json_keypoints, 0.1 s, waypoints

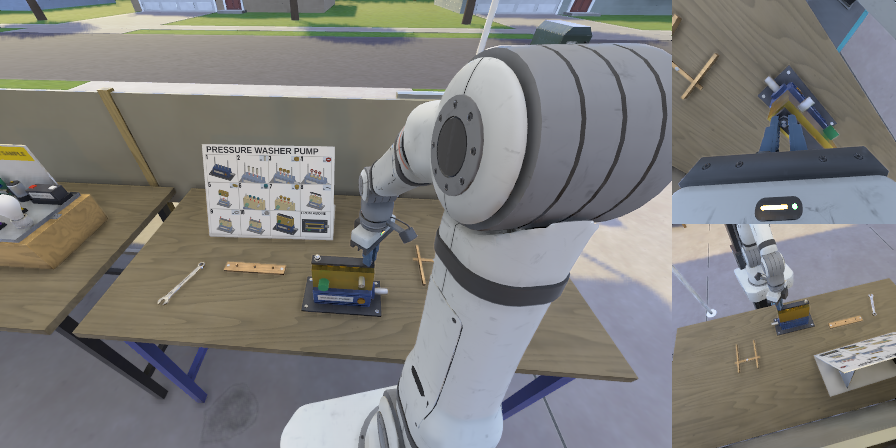R 427 -30 181, 0 0 -100, -61 79 0, 12. Base. Camera 6 135 703, 73 -13 -67, -18 -98 0
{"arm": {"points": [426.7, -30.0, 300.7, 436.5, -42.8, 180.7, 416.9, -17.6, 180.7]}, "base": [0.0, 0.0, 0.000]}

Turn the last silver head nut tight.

{"arm": {"points": [427.2, -30.2, 301.0, 430.5, -39.8, 181.1, 423.9, -21.0, 181.0]}, "base": [0.1, 0.0, 0.000]}
